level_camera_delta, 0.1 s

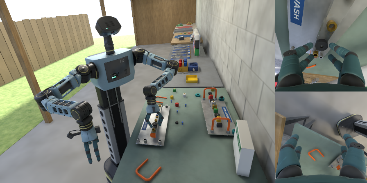R -282 577 626, 1 100 0, -26 0 97, 112, tips 18 -65 131, 19 65 131, -19 65 131, -19 -65 131. L 30 677 916, 4 95 -30, 99 0 15, 39, tips 18 28 131, 19 -28 131, -19 -28 131, -19 28 131. Base. Camera 1607, -5 43 90, 99 12 0

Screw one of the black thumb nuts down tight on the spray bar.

R500500500t500501500i500499500m500500500r500500500 L503500500500478500479t500489500i500511500m500512500r500488500 B500500500
